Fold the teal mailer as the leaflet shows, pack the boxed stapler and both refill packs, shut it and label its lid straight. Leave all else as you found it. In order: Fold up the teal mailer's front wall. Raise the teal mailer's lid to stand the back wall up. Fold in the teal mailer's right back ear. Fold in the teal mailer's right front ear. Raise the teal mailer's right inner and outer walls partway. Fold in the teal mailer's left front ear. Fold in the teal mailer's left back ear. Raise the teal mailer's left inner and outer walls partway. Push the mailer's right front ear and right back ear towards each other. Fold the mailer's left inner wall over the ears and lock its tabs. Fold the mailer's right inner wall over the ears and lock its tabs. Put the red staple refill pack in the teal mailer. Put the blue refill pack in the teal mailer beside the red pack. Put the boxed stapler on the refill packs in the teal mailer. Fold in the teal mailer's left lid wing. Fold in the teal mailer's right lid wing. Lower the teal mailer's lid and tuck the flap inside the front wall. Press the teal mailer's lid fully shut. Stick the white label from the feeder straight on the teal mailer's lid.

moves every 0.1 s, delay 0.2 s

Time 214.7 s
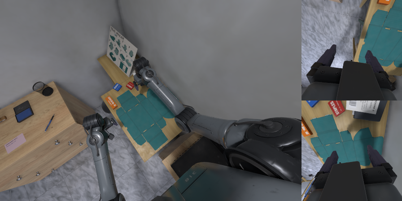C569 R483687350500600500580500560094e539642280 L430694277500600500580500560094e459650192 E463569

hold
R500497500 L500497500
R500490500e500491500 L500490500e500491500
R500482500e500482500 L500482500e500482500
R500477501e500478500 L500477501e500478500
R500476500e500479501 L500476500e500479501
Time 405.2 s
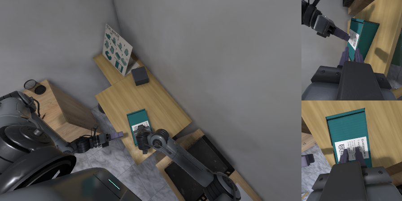C568 R479699281487591540595500532024e559636214 L453694272589534529467594489020e368610288 E535568

R500513500
R501509500
R500505500
hold
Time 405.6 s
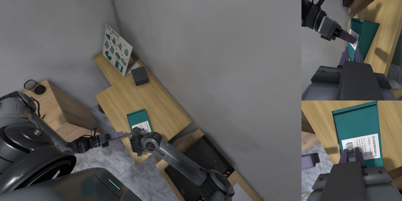C568 R474704279487591540595500532024e556637216 L453694272589534529467594489020e368610288 E535568

hold
R502487493499500500507 L494496505499500502518
R504471485499500500528e501509484 L489491509499500504537
R507469475499500500500e502512475 L488489511499500505500
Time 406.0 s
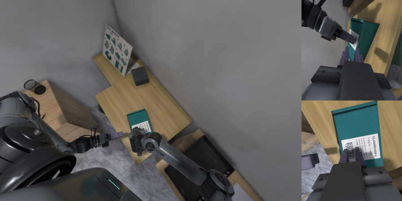C568 R474703278487591540595499531024e556636216 L453694272589535529467594489020e368610288 E535568

R512477464498500500540e499516465 L489490511498500505540
R513481457498500500533e491520455 L489490510498500505537
R512481458498500499539e474525443 L488490510498500506540
R510483463e457525429 L489490510498500505527
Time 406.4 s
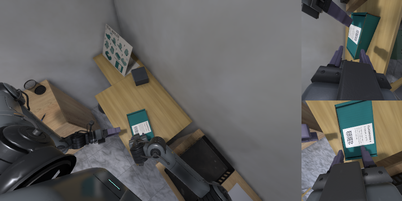C568 R477692268487591538595500532055e556642205 L448690276587541528461591487053e364600291 E535568

R510485466499500499500e453517425 L490491509499500504500
R510490472498500499500e465507440 L493494507499500503500
R506495486e484501471 L497497503
hold
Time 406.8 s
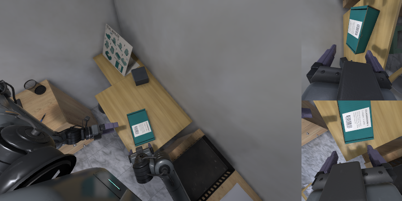C568 R482684249487592536595501532094e541651177 L443685281583549527453587485094e361589293 E535568

hold
hold
hold
hold
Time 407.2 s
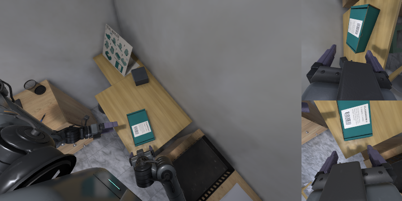C568 R483684248488593535595501532094e537652169 L443684282582550527453587484094e360587293 E535568

hold
hold
hold
hold
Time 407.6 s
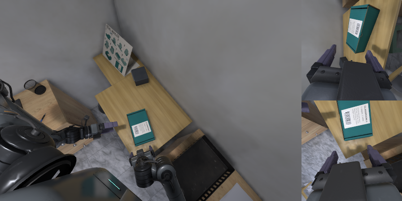C568 R483684248488593535595501532094e537652169 L442684282583550527453587484094e360587293 E535568

hold
hold
hold
hold
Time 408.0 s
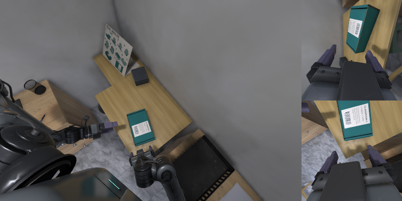C568 R483684248488593535595501532094e537652169 L442684282583550527453587484094e360587293 E535568

done
